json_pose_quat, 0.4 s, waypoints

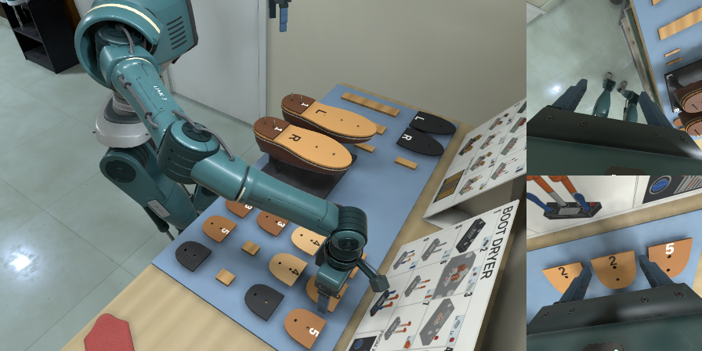R 488 -548 38, 0 0 -100, -56 -83 0, 85. L 378 230 279, 1 1 -100, 30 -95 0, 92. Base. Camera 348 -972 786, -1 72 -70, 100 1 0
{"right": {"position": [0.488, -0.548, 0.038], "rotation": [0.001, -0.956, 0.293, 0.003], "gripper": 0.085}, "left": {"position": [0.378, 0.230, 0.279], "rotation": [0.003, -0.989, -0.150, -0.007], "gripper": 0.092}, "base": [0.000, 0.000, 0.000]}

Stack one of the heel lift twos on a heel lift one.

{"right": {"position": [0.487, -0.548, 0.030], "rotation": [0.001, -0.956, 0.293, 0.002]}}
